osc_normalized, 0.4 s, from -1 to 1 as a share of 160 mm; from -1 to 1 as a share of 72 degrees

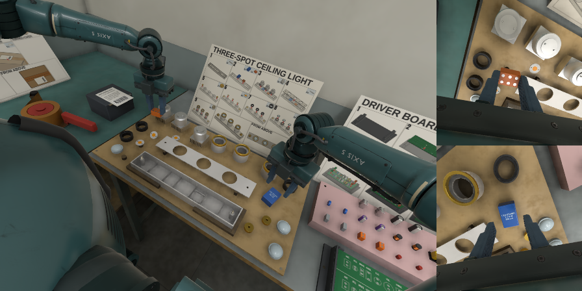R 476 -234 68, 0 0 -100, -30 -96 0, 48. L 503 224 103, 1 0 -100, 19 -98 0, 33. Base. Camera 87 -194 512, 66 28 -70, 49 -86 13

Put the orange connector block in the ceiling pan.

[-0.014, 0.005, -0.073, 0.000, 0.000, 0.000, 0.13, -0.267, -0.495, 0.224, -0.002, 0.003, -0.042, 1.00, 0.000, 0.000, 0.000]
